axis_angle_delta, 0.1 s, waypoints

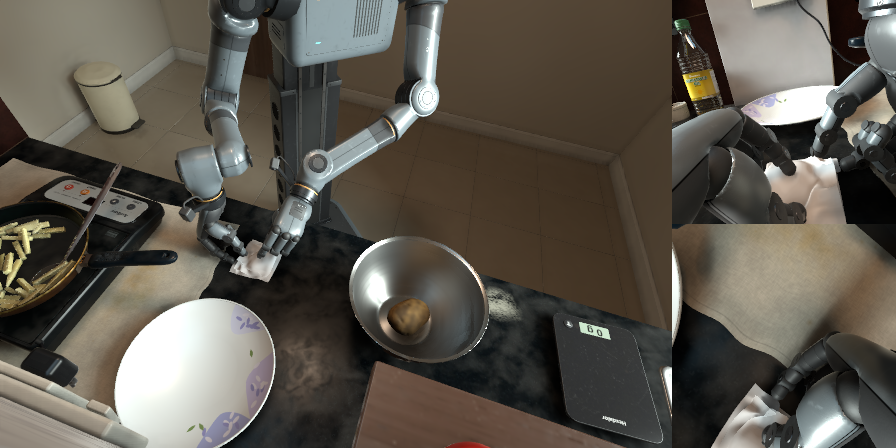R 395 -394 887, 54 45 -71, -47 -53 -70, 12, tips 17 27 124, 25 68 125, 6 44 73, -13 40 66. L 408 -327 883, 4 -57 -82, -86 40 -32, 14, tips 17 -25 123, 25 -68 125, 6 -44 75, -13 -40 66. Camera 883 -445 1577, -53 33 -78, 45 89 7

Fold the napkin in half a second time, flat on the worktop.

right position: -0.6 -0.6 0.2; rotation: 0.04 0.07 1.00 0.8; gripper: 1.8; thumb: 0.0 -0.5 0.0; index: 0.0 0.2 0.0; middle: 0.0 0.0 0.2; ring: 0.0 0.0 0.1
left position: 0.1 0.2 -0.3; rotation: 0.87 -0.08 0.49 0.3; gripper: 2.0; thumb: -0.2 0.6 0.0; index: 0.0 0.0 0.0; middle: 0.0 0.0 0.0; ring: 0.0 0.0 0.0
